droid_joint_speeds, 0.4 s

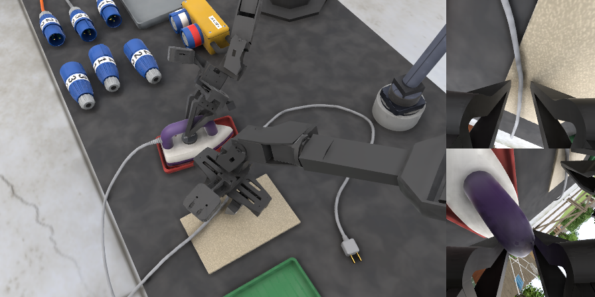R joints 53 24 105 -98 19 156, 456 -61 76, 72 41 -56, -1 81 58, 21. L joints 49 34 82 -15 54 90, 437 100 22, 29 -1 -96, -52 84 -17, 26. Camera 487 439 743, -11 -54 -84, -95 29 -7

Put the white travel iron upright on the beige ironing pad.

[0.00, 0.00, 0.00, 0.00, 0.00, 0.00, 0.83, 0.00, 0.01, 0.00, -0.01, -0.01, 0.00, 1.00]
